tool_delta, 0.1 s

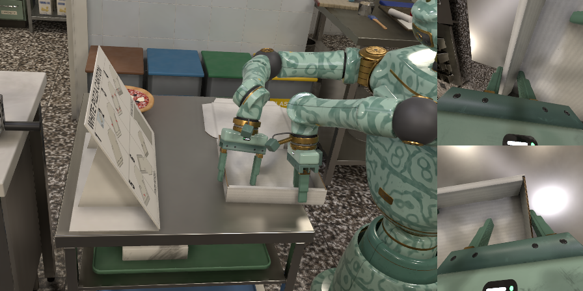R 120 706 1024, -7 92 -38, -98 -13 -13, 75. L 275 704 976, 8 96 -28, -10 29 95, 32. Base. Camera 1578, 5 51 86, 99 -10 0

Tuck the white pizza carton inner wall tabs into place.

R497498511499499500502 L509496503501502503490 B500500500
